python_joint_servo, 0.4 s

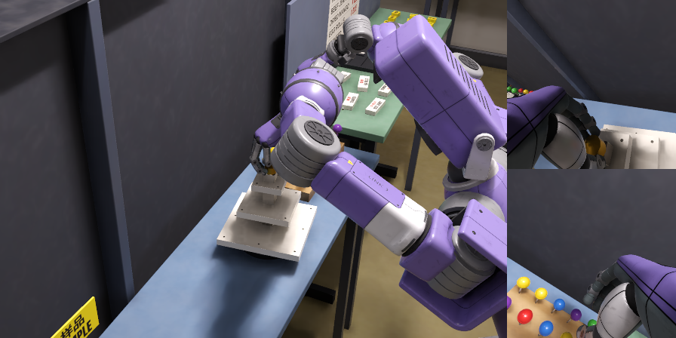R joints 134 69 -75 102 78 -82 33, 559 -330 217, 0 0 -100, 100 0 0, 28, tips 15 25 124, 24 68 125, 6 68 125, -10 40 66. L joints 152 7 -97 90 88 -110 126, 520 -5 214, 1 -1 -100, -63 -78 0, 24, tips 15 -27 125, 23 -66 125, 6 -66 125, -10 -40 66. Torso joints 301. Camera 50 1063 980, 36 -75 -55, -90 -44 2
right.servo_j([2.338, 1.202, -1.305, 1.781, 1.364, -1.426, 0.573])
right.gripper.move(0.028)
right.move_thumb(0.015, 0.025, 0.124)
right.move_index(0.024, 0.068, 0.125)
right.move_middle(0.006, 0.068, 0.125)
right.move_ring(-0.010, 0.040, 0.066)
left.servo_j([2.661, 0.129, -1.699, 1.568, 1.543, -1.923, 2.205])
left.gripper.move(0.024)
left.move_thumb(0.015, -0.027, 0.125)
left.move_index(0.023, -0.066, 0.125)
left.move_middle(0.006, -0.066, 0.125)
left.move_ring(-0.010, -0.040, 0.066)
torso.move(0.301)

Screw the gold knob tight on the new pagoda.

right.servo_j([2.339, 1.202, -1.305, 1.781, 1.365, -1.427, 0.574])
right.gripper.move(0.029)
right.move_index(0.024, 0.069, 0.125)
right.move_middle(0.006, 0.069, 0.125)
right.move_ring(-0.010, 0.040, 0.067)
left.servo_j([2.687, 0.072, -1.752, 1.474, 1.634, -1.955, 2.309])
left.gripper.move(0.004)
left.move_thumb(0.019, -0.059, 0.112)
left.move_index(0.021, -0.052, 0.120)
left.move_middle(0.005, -0.052, 0.119)
left.move_ring(-0.010, -0.040, 0.062)
